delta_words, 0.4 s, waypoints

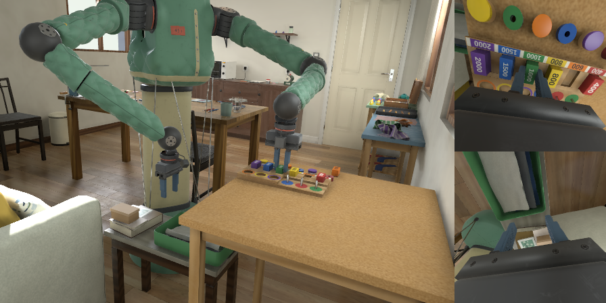R -195 511 1174, 0 100 0, -46 0 -89, 60. L 199 356 1061, 0 100 0, 89 0 -45, 21. Base. Camera 1151, 1 28 96, 100 -5 0

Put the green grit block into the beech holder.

R right 0 L down 1 open 15 B500500500
